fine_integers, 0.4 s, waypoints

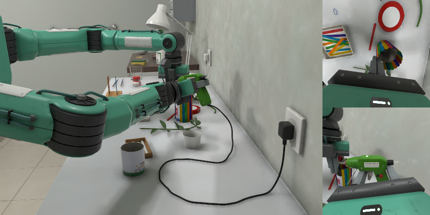R 735 241 182, 68 73 -3, 69 -63 37, 55. L 655 394 103, 0 1 -100, 95 -31 0, 1. Base. Camera 636 -801 438, -3 95 -30, 100 2 -4
73455,24115,18151,-16984,-11596,-19485,5527,65502,39393,10324,-25422,-18357,-98,101,0,0,0

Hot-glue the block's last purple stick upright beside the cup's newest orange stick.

73469,24142,18148,-16992,-11611,-19464,5518,65702,39397,9924,-24356,-19738,-58,38,4,-6,0
